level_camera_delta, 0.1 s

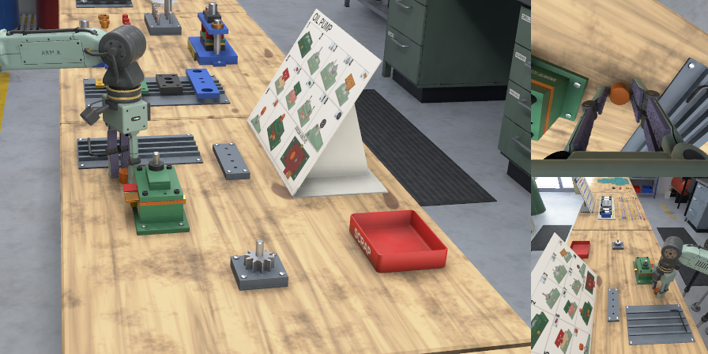R -241 646 1480, 0 100 0, -60 0 80, 40. Base. Camera 668, 2 40 92, 100 -4 0

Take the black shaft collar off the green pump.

R500500500500500500506 B500500500
